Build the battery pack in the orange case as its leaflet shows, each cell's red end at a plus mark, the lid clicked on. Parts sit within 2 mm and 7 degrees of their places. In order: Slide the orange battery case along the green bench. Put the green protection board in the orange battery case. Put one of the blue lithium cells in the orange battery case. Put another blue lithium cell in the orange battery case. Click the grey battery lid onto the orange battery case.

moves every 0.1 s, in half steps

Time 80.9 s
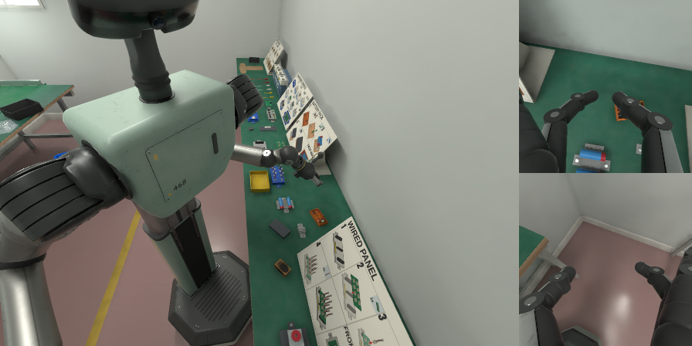C544 R450683210546564439420500440078t500451645i523600632m500547646r477597634e359633308 L574674422570570517523501403017t500518645i523397629m500483647r477397629e447641435

B475546555
Ri500502498 B472551560
B471554563
B469557567
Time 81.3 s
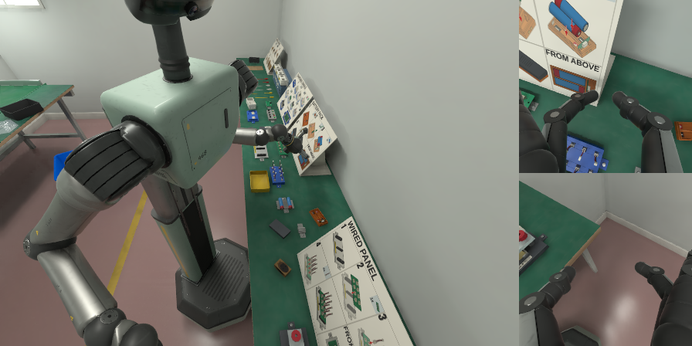C544 R475683234554564446430500429078t500451645i523601631m500547646r477598633e373633319 L566674463566570527537500407017t500518645i523397629m500483647r477397629e436641460

B468558570
Ri500503497 B467560572
B466561574
B465563575
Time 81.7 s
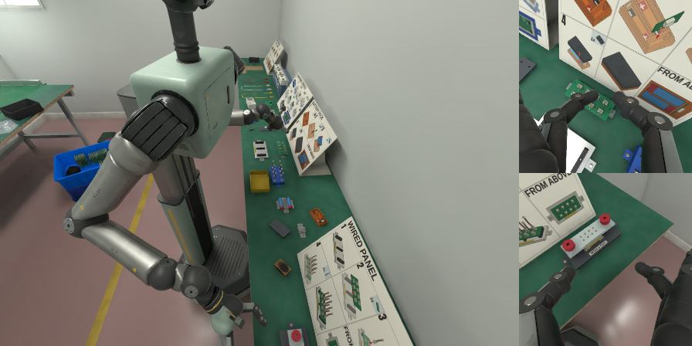C544 R507683279566564461449500414078t500451645i523601631m500547646r477598633e386633335 L540674523558570542558500419017t500518645i523397629m500483647r477397629e418641486

B464565577
B465563575
B465563575
B465562574
